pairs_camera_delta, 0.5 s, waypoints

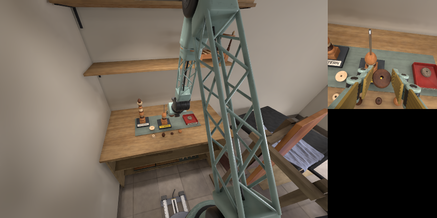R 71 36 1008, -10 20 97, 99 -11 12, 47. Base. Camera 934, 0 -78 -63

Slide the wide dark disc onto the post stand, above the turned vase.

position x=-44 y=-104 z=-1 rotation rx=+0.4 ry=-1.8 rz=-1.2 grip=-8 | base forward=+0 left=+0 turn_left=+0.0
